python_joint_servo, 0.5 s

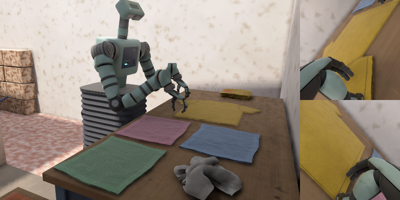R joints 28 15 -16 115 43 -116 67, 500 -152 836, -1 0 -100, 100 -1 -1, 39, tips 12 14 104, 18 65 105, 3 65 105. L joints 17 21 -17 132 52 -116 59, 418 158 839, 1 0 -100, -97 23 -1, 40, tips 12 -14 104, 18 -66 105, 4 -66 105. Torso joints 221. Base. Camera 909 -1362 1214, -42 87 -25, 90 44 1
right.servo_j([0.496, 0.254, -0.281, 2.001, 0.746, -2.033, 1.163])
right.gripper.move(0.039)
right.move_thumb(0.012, 0.014, 0.104)
right.move_index(0.018, 0.065, 0.105)
right.move_middle(0.003, 0.065, 0.105)
left.servo_j([0.289, 0.369, -0.302, 2.306, 0.904, -2.025, 1.030])
left.gripper.move(0.040)
left.move_thumb(0.012, -0.014, 0.104)
left.move_index(0.018, -0.066, 0.105)
left.move_middle(0.004, -0.066, 0.105)
torso.move(0.221)
base.move(0.000, 0.000, 0.000)

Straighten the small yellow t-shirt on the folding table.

right.servo_j([0.496, 0.258, -0.289, 1.986, 0.732, -2.005, 1.156])
right.gripper.move(0.040)
right.move_thumb(0.013, 0.013, 0.104)
right.move_index(0.018, 0.066, 0.106)
right.move_middle(0.004, 0.065, 0.105)
left.servo_j([0.266, 0.379, -0.311, 2.307, 0.879, -1.985, 1.012])
left.gripper.move(0.039)
left.move_thumb(0.012, -0.013, 0.104)
left.move_index(0.018, -0.065, 0.105)
left.move_middle(0.004, -0.066, 0.104)
